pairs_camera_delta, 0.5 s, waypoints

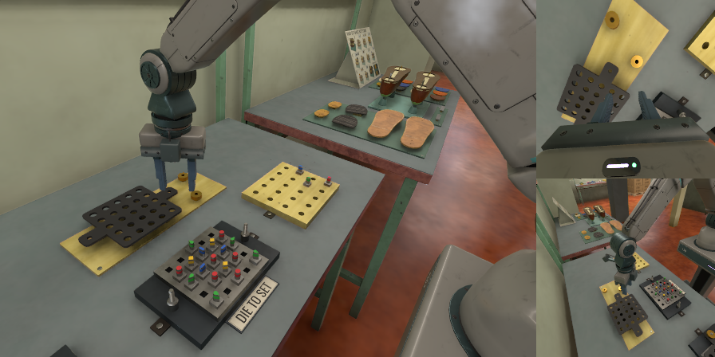R -184 11 609, -10 83 55, 99 4 12, 46. Base. Camera 448, 9 -83 -55

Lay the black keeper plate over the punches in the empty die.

position x=-38 y=-10 z=+29 rotation rx=-3.6 ry=+31.3 rz=+20.3 | base forward=+0 left=+0 turn_left=+0.0
